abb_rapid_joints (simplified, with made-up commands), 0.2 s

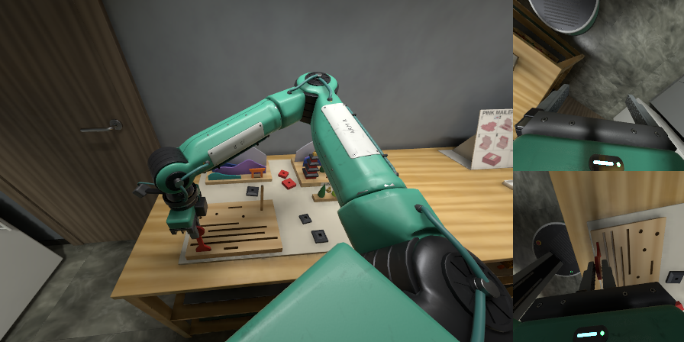R joints 109 28 -103 123 -79 77 31, 430 -58 150, 0 0 -100, 87 -49 0, 13. L joints 116 74 -95 123 107 -102 51, 432 365 255, 0 0 -100, 0 100 0, 110. Torso joints 543. Base. Head -34 39. Camera 125 -47 565, 64 -44 -63, -57 -82 0
T_ROB_R: MoveAbsJ [108.6,28.3,-103.5,122.6,-78.5,77.4,30.7], v10, fine, tool0;
T_ROB_R: g_MoveTo 13.3;
T_ROB_L: MoveAbsJ [116.5,74.4,-95.5,123.5,107.0,-102.4,50.7], v10, fine, tool0;
T_ROB_L: g_MoveTo 110.0;
Set_torso [543.4];
Set_base [0.0,0.0,0.0];
Set_head [-34.4,39.0];

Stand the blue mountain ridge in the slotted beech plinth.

T_ROB_R: MoveAbsJ [109.0,28.4,-102.9,122.5,-77.8,77.9,30.5], v40, fine, tool0;
Set_base [-0.2,-0.1,0.0];
